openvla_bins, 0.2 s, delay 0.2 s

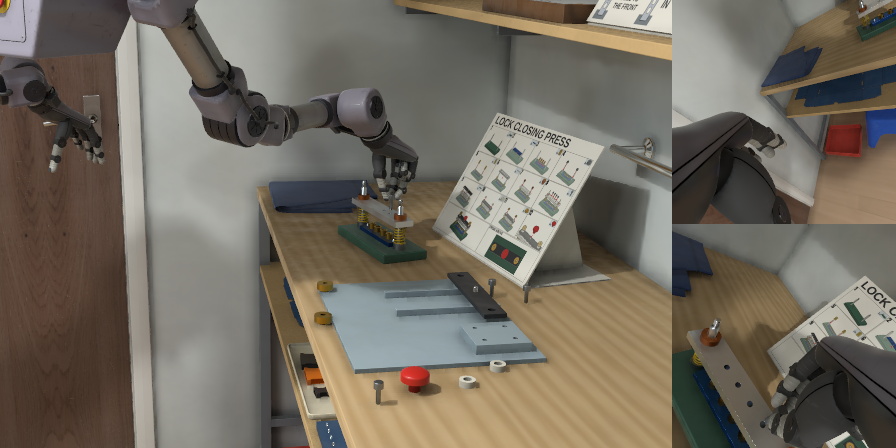R 113 -64 1953, 2 96 29, 68 -22 70, 6, tips 15 36 124, 21 57 125, 5 58 125, -12 43 56, -28 40 51. L -548 -130 1982, -1 96 27, -61 21 -77, 96, tips 15 12 123, 26 -105 124, 5 -106 125, -16 -106 122, -40 -102 103. Base. Camera 589, 1 -96 -27

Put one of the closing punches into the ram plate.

127 130 129 126 129 125 0 128 128 128 128 128 128 128 128 128 128 128 128 128 128 128 128 128 128 128 128 128 255 128 128 128 128 128 128 128 128 128 128 128 128 128 128 128 128 128 128
